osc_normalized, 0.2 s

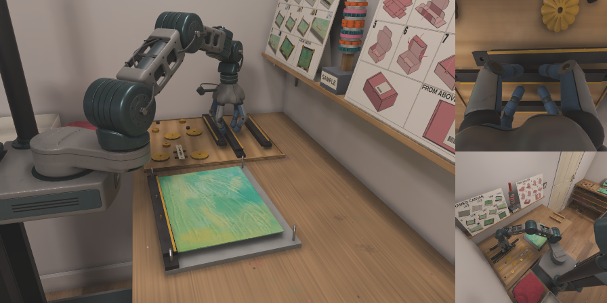R 538 307 43, -1 0 -100, 71 70 0, 47, tips 0 -33 158, 34 0 158, 0 33 158, -33 0 158. Base. Camera 256 -844 520, 21 87 -44, 97 -23 1

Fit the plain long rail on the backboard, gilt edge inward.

[0.013, 0.001, -0.025, 0.000, 0.000, 0.000, 0.41, 0.000, 0.000, 0.000, 0.000, 0.000, 0.000, 0.000, 0.000, 0.000, 0.000, 0.000, 0.000, 0.000, 0.000, 0.000]
